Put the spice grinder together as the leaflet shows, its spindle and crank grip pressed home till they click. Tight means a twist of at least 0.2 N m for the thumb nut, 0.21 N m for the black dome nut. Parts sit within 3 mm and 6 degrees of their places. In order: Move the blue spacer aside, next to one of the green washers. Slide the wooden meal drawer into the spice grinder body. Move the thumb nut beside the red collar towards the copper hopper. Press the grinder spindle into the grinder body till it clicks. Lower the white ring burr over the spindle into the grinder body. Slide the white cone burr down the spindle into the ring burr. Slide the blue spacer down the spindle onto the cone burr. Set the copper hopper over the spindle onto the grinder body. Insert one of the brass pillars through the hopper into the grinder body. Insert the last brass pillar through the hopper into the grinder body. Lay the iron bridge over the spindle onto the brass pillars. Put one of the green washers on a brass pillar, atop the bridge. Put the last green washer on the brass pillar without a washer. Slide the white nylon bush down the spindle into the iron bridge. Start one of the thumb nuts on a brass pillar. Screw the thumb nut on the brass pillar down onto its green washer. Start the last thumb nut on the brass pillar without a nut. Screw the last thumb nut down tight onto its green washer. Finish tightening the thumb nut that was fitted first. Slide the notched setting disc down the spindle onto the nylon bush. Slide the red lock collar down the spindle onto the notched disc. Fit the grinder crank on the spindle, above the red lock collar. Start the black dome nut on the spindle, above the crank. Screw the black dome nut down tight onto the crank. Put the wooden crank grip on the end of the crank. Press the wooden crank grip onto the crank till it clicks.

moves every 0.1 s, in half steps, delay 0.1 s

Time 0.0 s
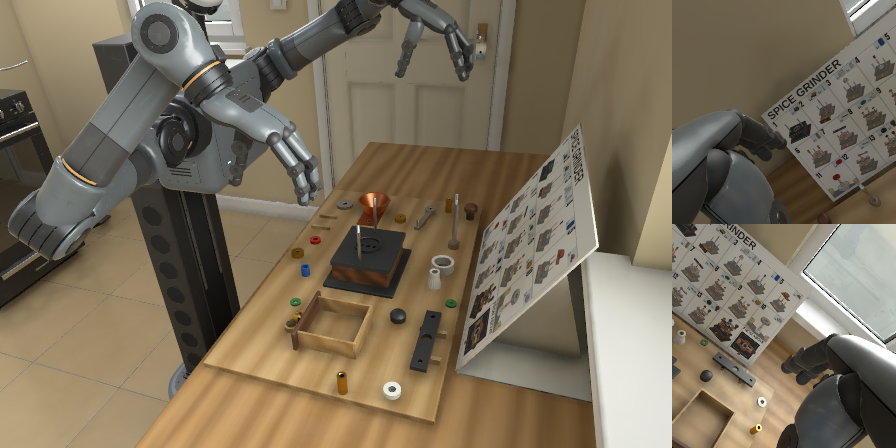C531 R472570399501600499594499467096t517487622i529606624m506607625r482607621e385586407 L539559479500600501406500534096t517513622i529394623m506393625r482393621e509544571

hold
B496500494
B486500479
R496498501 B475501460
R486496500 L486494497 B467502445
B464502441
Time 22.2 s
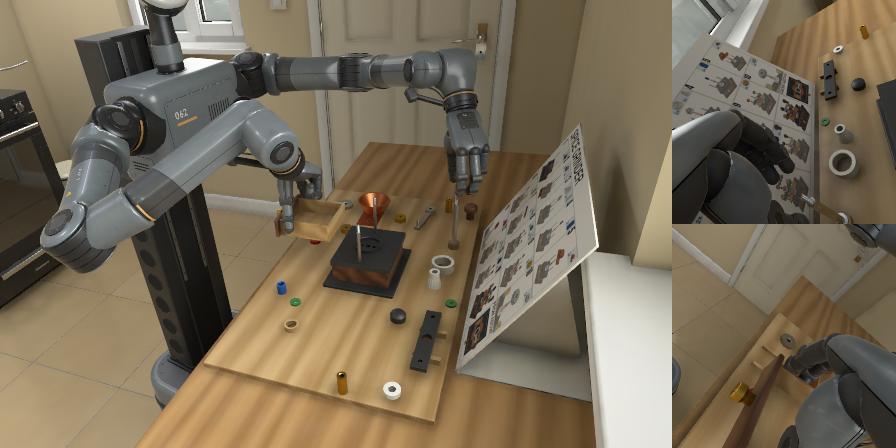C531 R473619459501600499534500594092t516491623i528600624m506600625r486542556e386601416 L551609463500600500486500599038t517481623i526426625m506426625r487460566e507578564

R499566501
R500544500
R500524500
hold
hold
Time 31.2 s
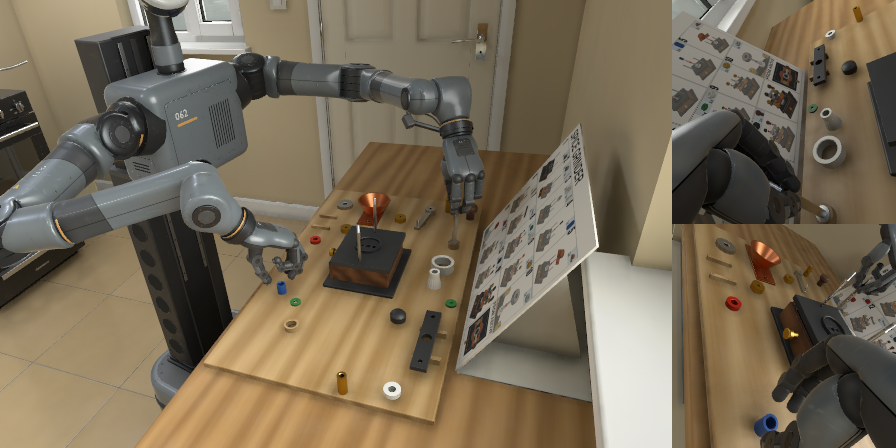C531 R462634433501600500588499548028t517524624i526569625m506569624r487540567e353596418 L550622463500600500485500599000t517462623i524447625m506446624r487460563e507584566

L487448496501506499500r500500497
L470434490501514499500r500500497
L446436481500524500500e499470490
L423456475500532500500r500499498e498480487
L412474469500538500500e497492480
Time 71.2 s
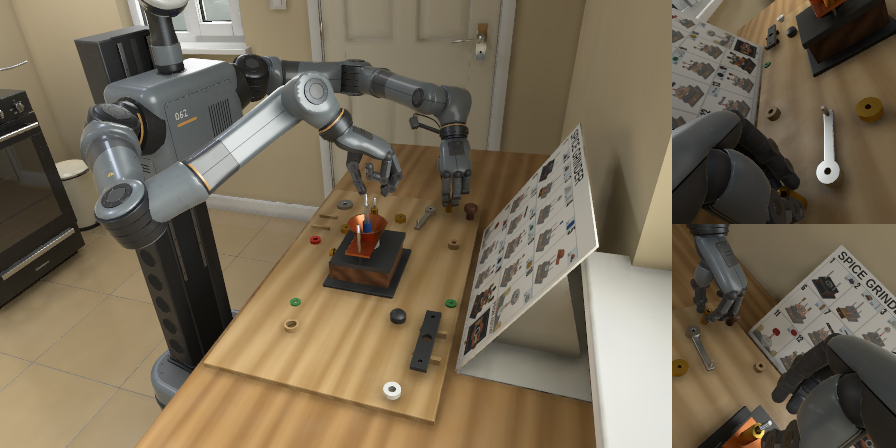C531 R509600459503600501600497497033t517522624i526572625m506571625r487541561e410589421 L554638500500600500503500600007t517467624i524443625m506442625r487460566e505589596

R504468419500508500500r500499504 L499476499t501490497m500505498r500500497
R506506405500510500500 L496450493500496500500i500505499m500506498r500500497
R506534402499510501500r500500501e474502489 L483428477500488500500r500500497
R506544405499510501500r500500501 L467416462500480500500r500500497
R504548408500510500500 L453426445500472500500
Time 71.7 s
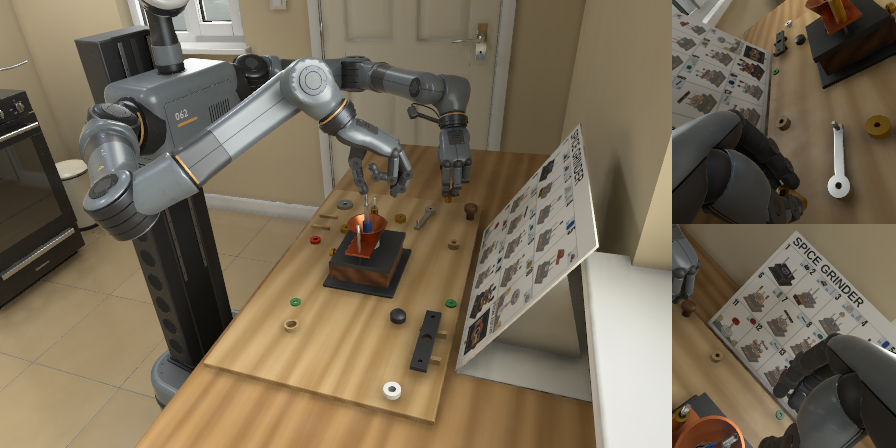C531 R511598436502600500599498489037t517520624i526574625m506574625r487540566e405587418 L551627497500600500497500600005t517465623i524444625m506442625r487460561e506584596

R504548408500512500500 L443440433500464500500r500499497e507470479
R505548407499512499500 L437450424500460500500e508470469
R508548407499510499500 L436452423500460500500
R506548408500510500500 L436454425500460500500t500491497r500499498
R505548409499510501500 L436454425499458501500
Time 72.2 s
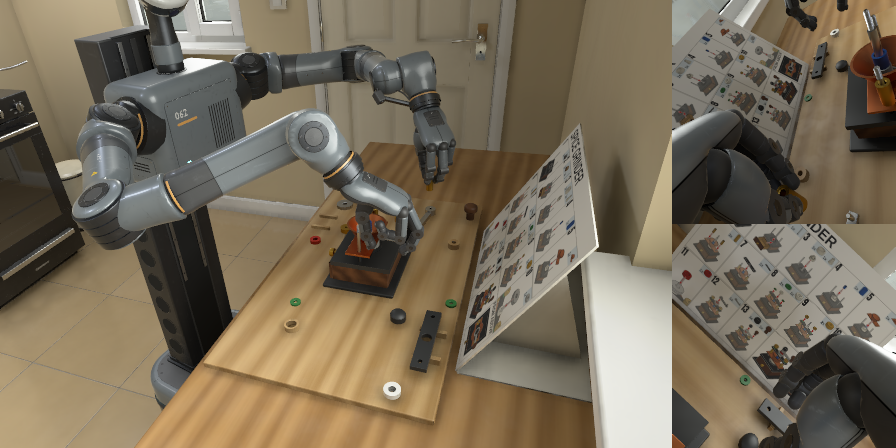C531 R513609413502600500598498480037t517520624i526574625m506574625r487540567e402590418 L537613481500600500467500595005t517465623i524444625m506442625r487459558e507578590

R506548408497510500500 L436454423499458501500
R506546408499510499500 L436454423500460500500
R506546408499510499500 L437452424500460500500
R506544414499510499500 L436454425500458500500
R505538426500508500500 L436454425500458500500e472458397
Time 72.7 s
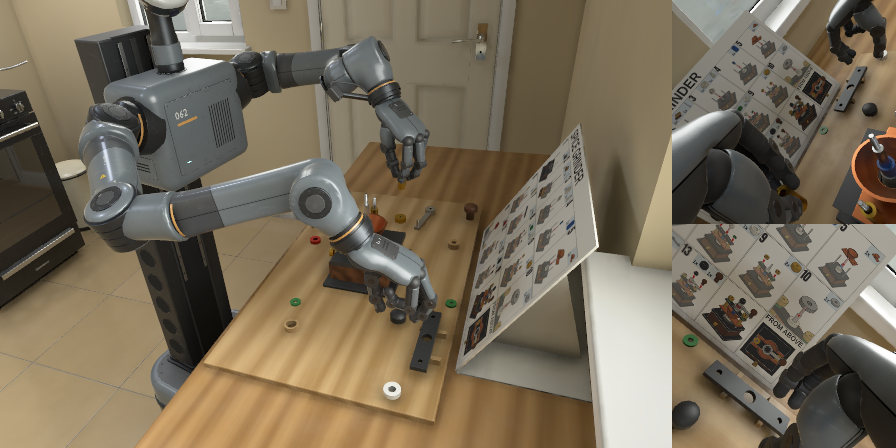C531 R514624386501600500595499470037t517520624i526574625m506574625r487540567e408593420 L519599458499600500432500573005t517465623i524444625m506442625r487458556e506571563

R504528445499506501500 L434452424500460500500
R504514470497504500500 L434452424499460499500
L437464427499460499500
L452508444500470500500
L467556465500482500500
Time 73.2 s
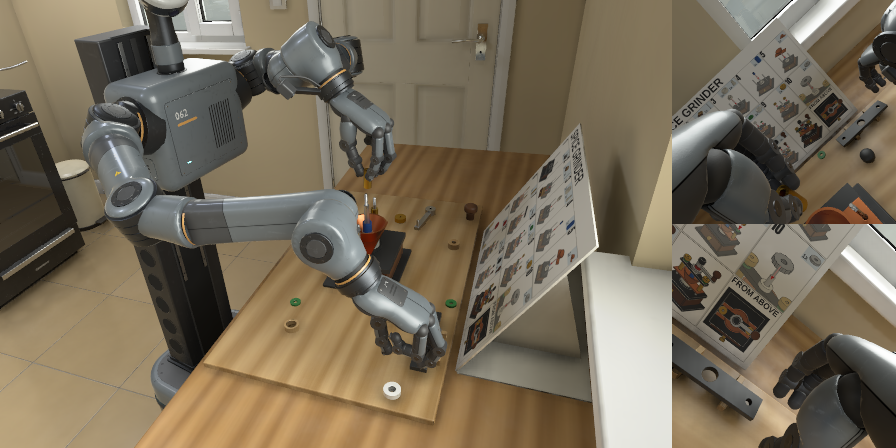C531 R515629376501600500594499467037t517520624i526574625m506574625r487540567e412592422 L502588438500600499410500543005t517465623i524444625m506442625r487458556e493563536

L489572486500490500500e494526486
L500560497
L501534501
hold
hold
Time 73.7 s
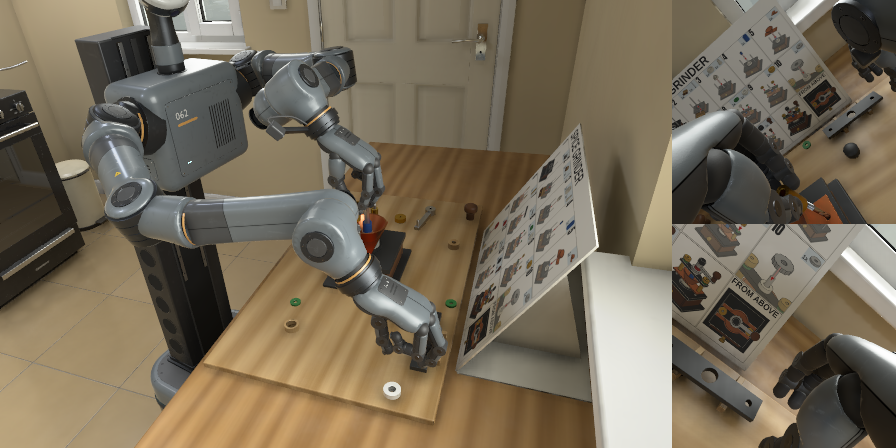C531 R516629376501600500594499467037t517520624i526574625m506574625r487540567e412592422 L499602435500600500407500537005t517465623i524444625m506442625r487458556e493568535

hold
L501500499497500494500
L500502497496500490500
L499506499497500492500
L500506500
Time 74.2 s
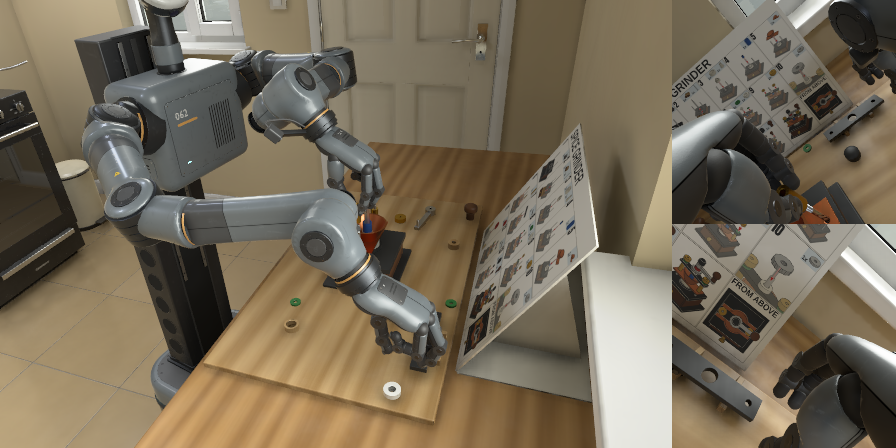C531 R516629376501600500594499467037t517520624i526574625m506574625r487540567e412592422 L499603435504600498407505537005t517465623i524444625m506442625r487458556e493568535

L500510500
L501514501
L500532500
L500548500
L499556501
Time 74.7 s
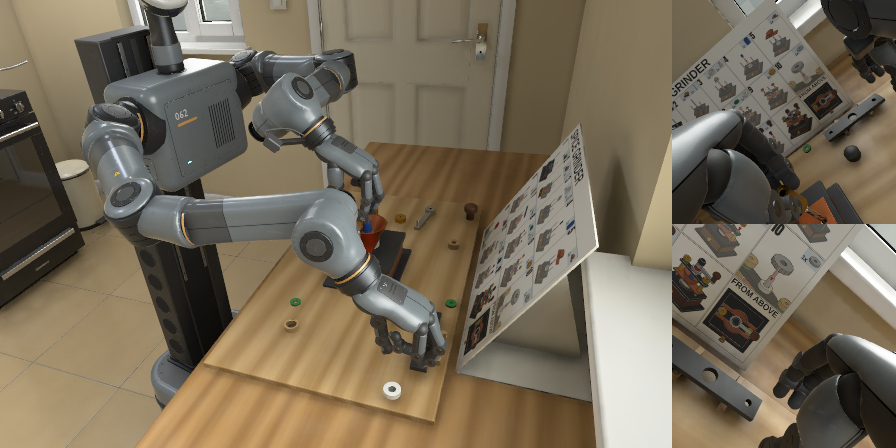C531 R515629376501600500594499467037t517520624i526574625m506574625r487540567e412592422 L500608435505600498407505537005t517465623i524444625m506442625r487458556e494572535

L500554500e504520504
L500538500
L499518501
L499506501
L500502500
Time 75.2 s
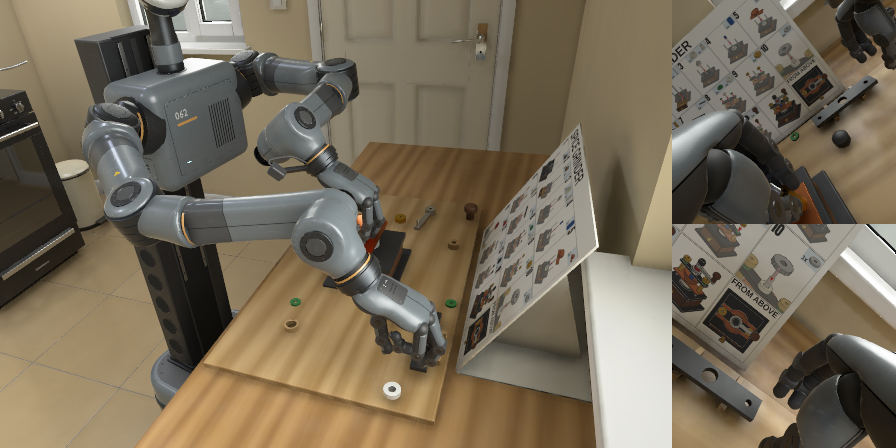C531 R515629376501600500594499467037t517520624i526574625m506574625r487540567e412592422 L499618435505600498407505537005t517465623i524444625m506442625r487458556e494575535

hold
hold
Lt500494499i500503499m500505498r500499500
L500498500t500498499i500501499m500502499r500499500
L500496500t500501500i500499500m500499500r500501500
